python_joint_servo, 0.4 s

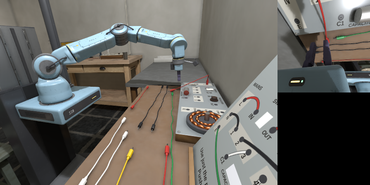R joints -50 69 -58 63 -98 -83 19, 664 309 83, 7 4 -100, 5 -100 -4, 21. Torso joints 509. Base. Camera 693 -494 304, -31 88 -35, 95 31 -7
arm.servo_j([-0.878, 1.212, -1.012, 1.093, -1.712, -1.441, 0.327])
arm.gripper.move(0.021)
torso.move(0.509)
base.move(0.000, 0.000, 0.000)

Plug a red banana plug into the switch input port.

arm.servo_j([-0.831, 1.218, -0.931, 1.066, -1.729, -1.627, 0.475])
